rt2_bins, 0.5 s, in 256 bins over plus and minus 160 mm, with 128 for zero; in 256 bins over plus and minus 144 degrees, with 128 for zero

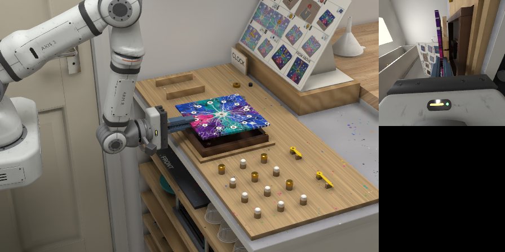R 578 -25 80, 99 14 -2, -2 -1 -100, 6. Base. Camera 235 -1494 952, 20 84 -51, 97 -24 -2

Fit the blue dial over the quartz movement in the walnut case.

0 128 127 121 128 129 128 255 128 128 128
